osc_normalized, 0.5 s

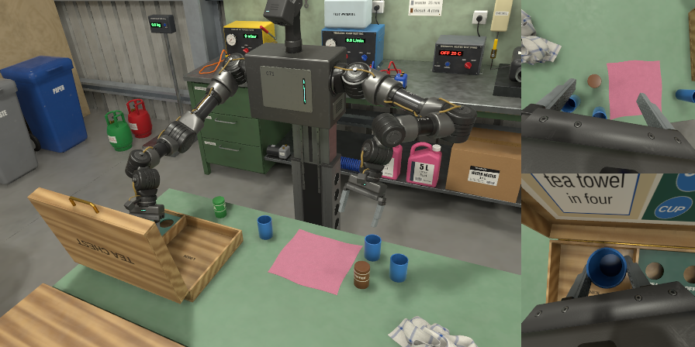R 755 -247 169, 41 13 -90, 31 -95 1, 55. L 464 402 259, 41 -12 -90, -27 -96 0, 110. Base. Camera 1509 740 1102, -71 -47 -52, -50 86 -9

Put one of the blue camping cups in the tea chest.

[0.006, 0.012, 0.003, 0.002, 0.001, 0.014, 0.10, -0.006, 0.005, 0.000, 0.000, 0.000, 0.000, -1.00, 0.000, 0.000, -0.078]
